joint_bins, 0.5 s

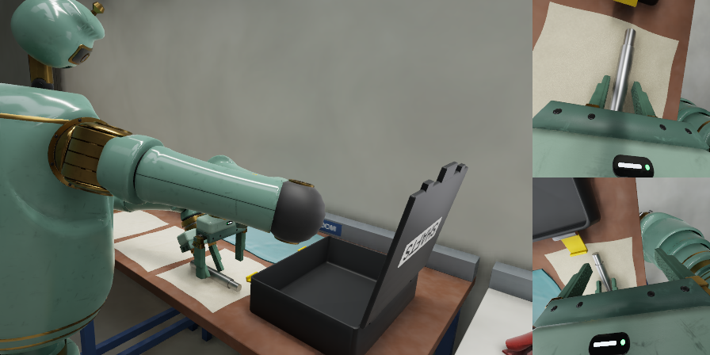R joints 77 64 -83 139 110 -108 18, 324 -242 112, -1 0 -100, -100 0 1, 110. L joints 52 7 -71 92 77 -78 3, 397 -132 25, 0 -57 -82, -100 1 -1, 39. Torso joints 328. Base. Camera -203 -805 509, 75 62 -24, 65 -76 4

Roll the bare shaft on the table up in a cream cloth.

128 128 128 128 128 128 128 255 135 131 130 138 136 119 139 90 128 128 128 128
